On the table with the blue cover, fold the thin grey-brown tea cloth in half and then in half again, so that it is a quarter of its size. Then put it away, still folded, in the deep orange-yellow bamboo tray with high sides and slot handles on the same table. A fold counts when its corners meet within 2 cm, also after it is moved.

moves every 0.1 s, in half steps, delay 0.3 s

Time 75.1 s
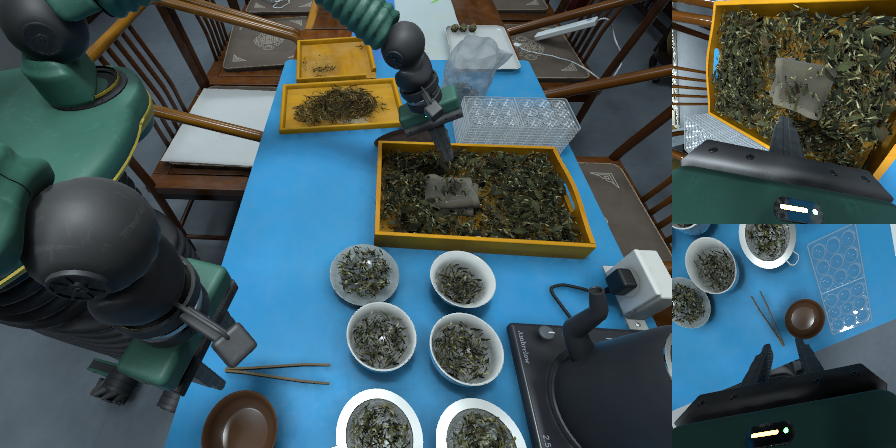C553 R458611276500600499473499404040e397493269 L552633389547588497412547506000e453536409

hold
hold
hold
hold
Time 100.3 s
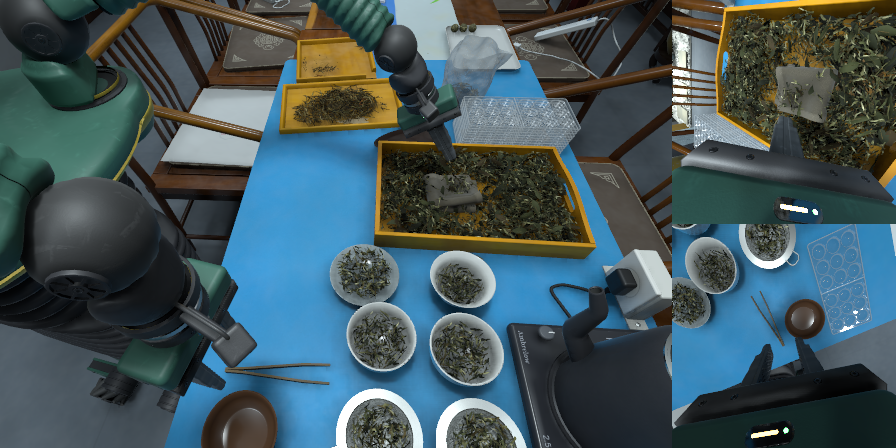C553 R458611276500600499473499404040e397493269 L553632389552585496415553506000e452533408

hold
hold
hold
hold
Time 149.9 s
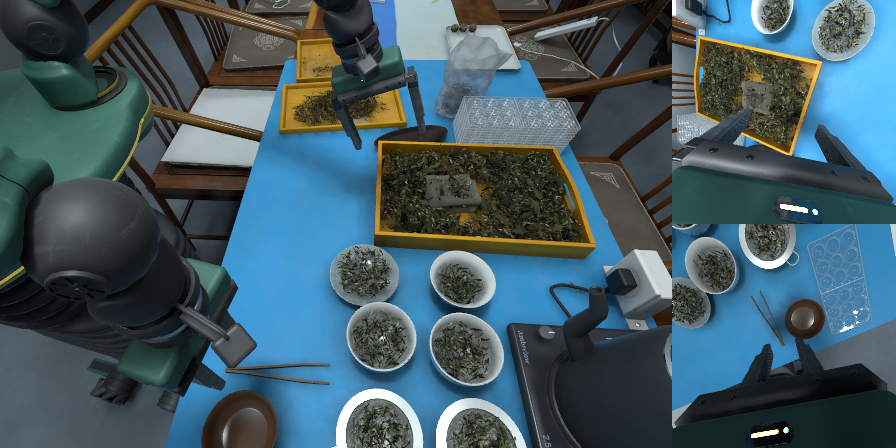C553 R458611276500600499473499404040e397494269 L517608376534594497406534506110e433502406

hold
hold
hold
hold
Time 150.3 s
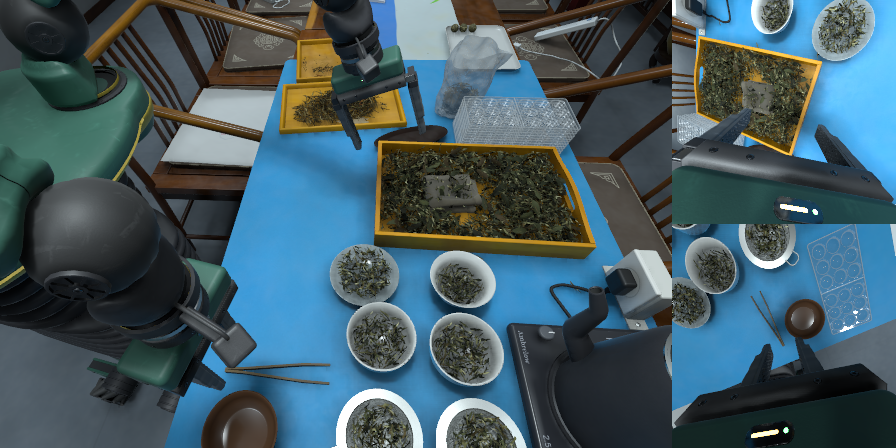C553 R458611276500600499473499404040e397494269 L517608376534594497406534506110e433502406

hold
hold
hold
hold
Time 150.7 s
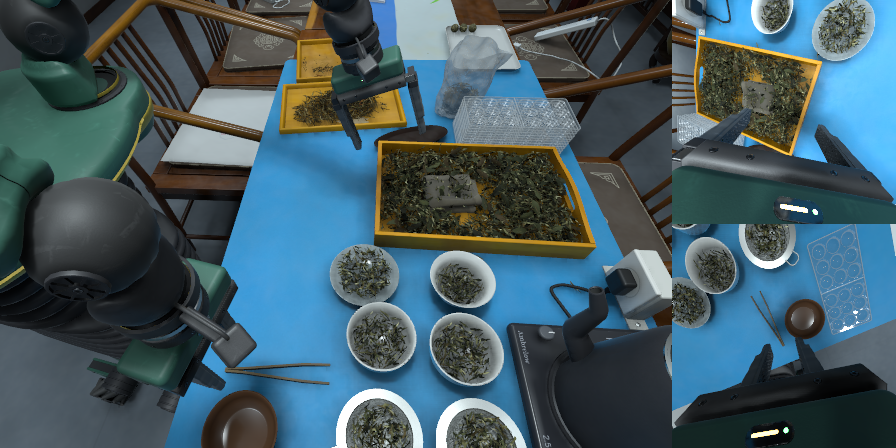C553 R458611276500600499473499404040e397494269 L517608376534594498406534506110e433502406

hold
hold
hold
hold
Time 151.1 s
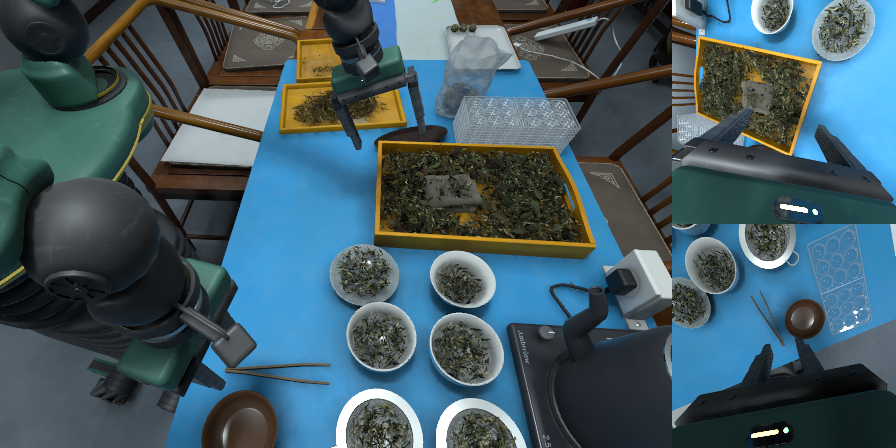C553 R458611276500600499473499404040e397494269 L517608376534594497406534506110e433502406

hold
hold
hold
hold
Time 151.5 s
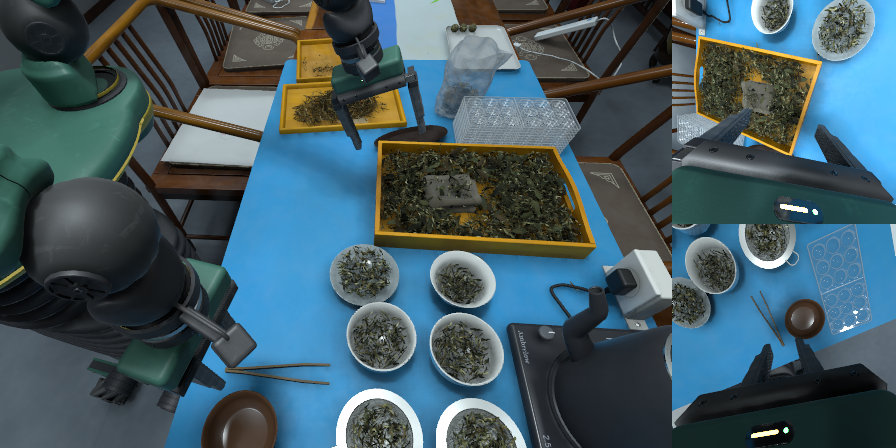C553 R458611276500600499473499404040e397494269 L517608376534594497406534506110e433502406

hold
hold
hold
hold
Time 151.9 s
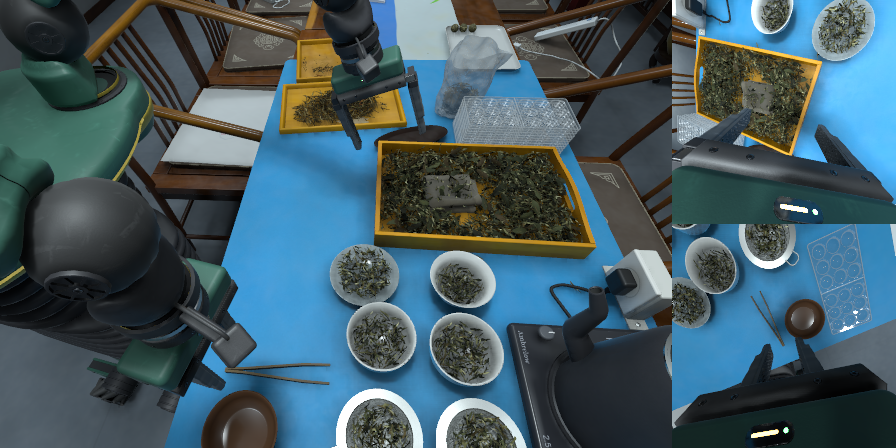C553 R458611276500600499473499404040e397494269 L517608376534594497406534506110e433502406

hold
hold
hold
hold
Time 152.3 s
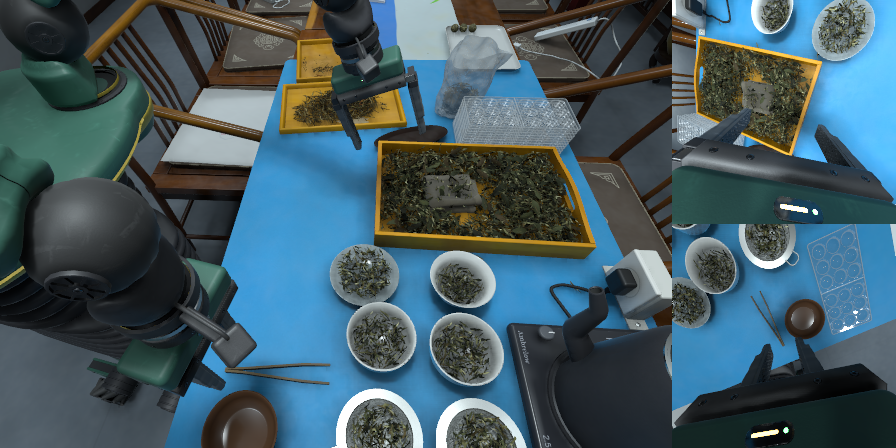C553 R458611276500600499473499404040e397494269 L517608376534594497406534506110e433502406

hold
hold
hold
hold
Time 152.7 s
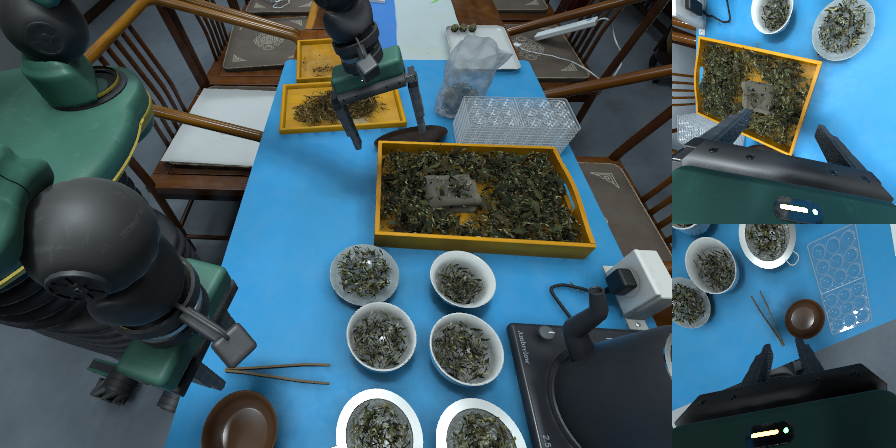C553 R458611276500600499473499404040e397494269 L517608376534594497406534506110e433502406

hold
hold
hold
hold
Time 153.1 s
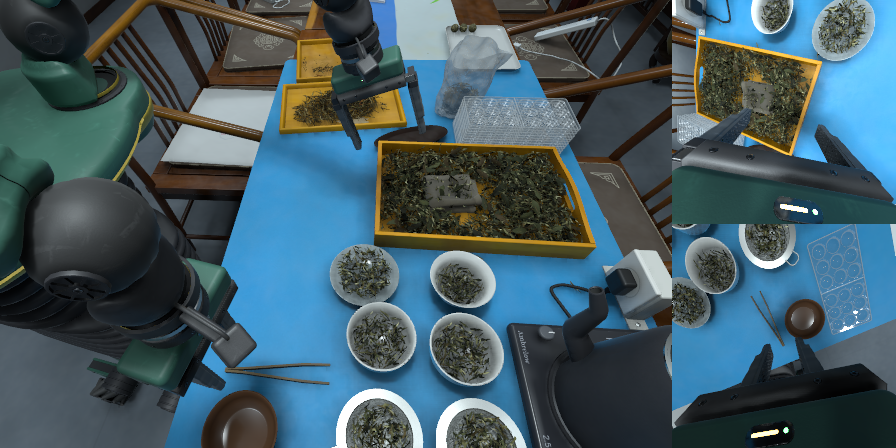C553 R458611276500600499473499404040e397494269 L517608376534594497406534506110e433502406

hold
hold
hold
hold
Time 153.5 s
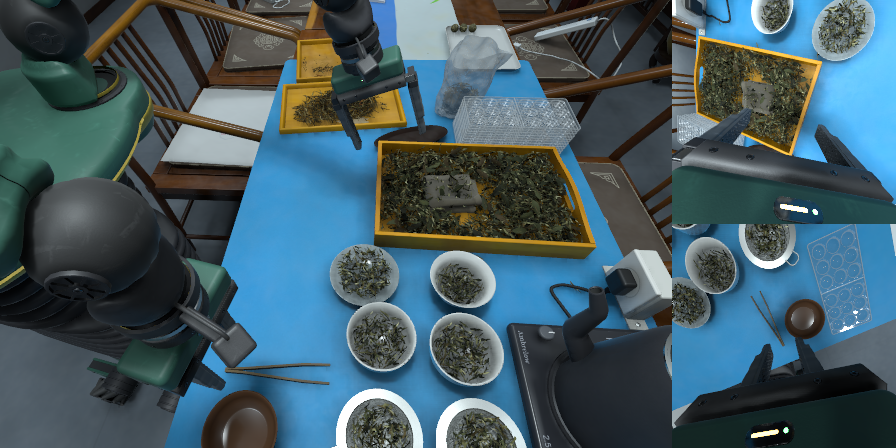C553 R458611276500600499473499404040e397494269 L517608376534594498406534506110e433502406

hold
hold
hold
hold
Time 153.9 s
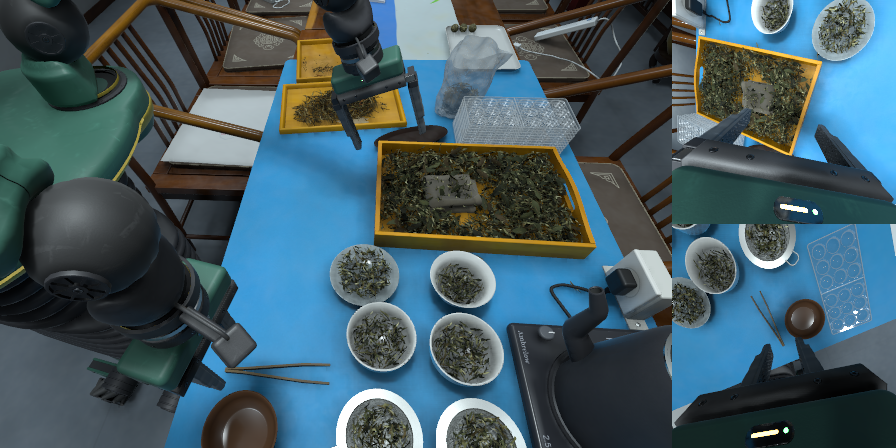C553 R458611276500600499473499404040e397494269 L517608376534594498406534506110e433502406

hold
hold
hold
hold
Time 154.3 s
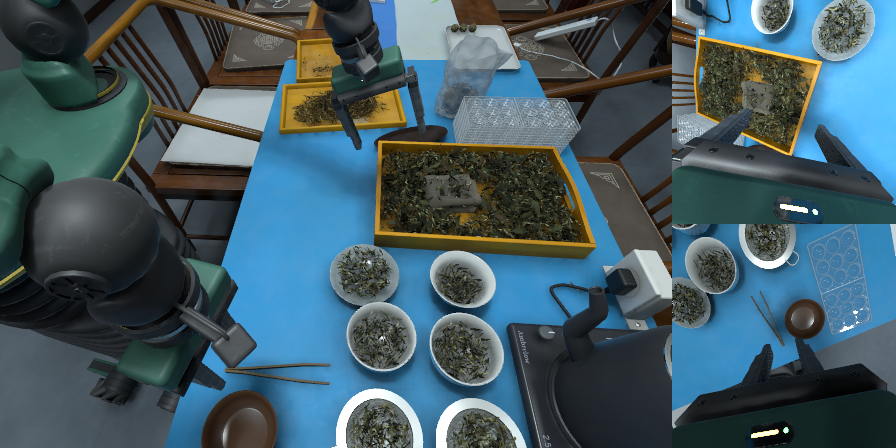C553 R458611276500600499473499404040e397494269 L517608376534594497406534506110e433502406

hold
hold
hold
hold
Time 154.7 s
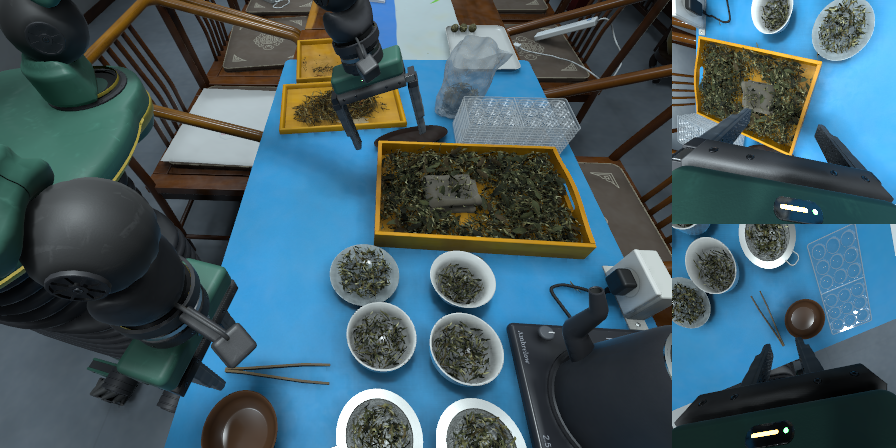C553 R458611276500600499473499404040e397494269 L517608376534594497406534506110e433502406

hold
hold
hold
hold
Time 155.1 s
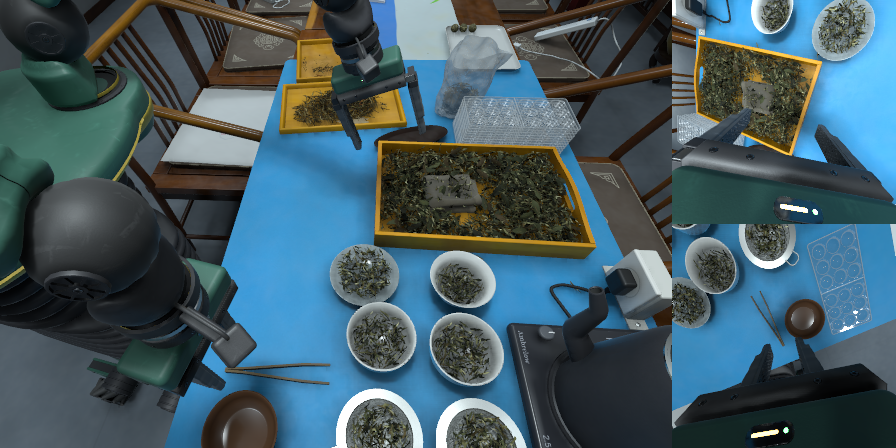C553 R458611276500600499473499404040e397494269 L517608376534594498406534506110e433502406

done
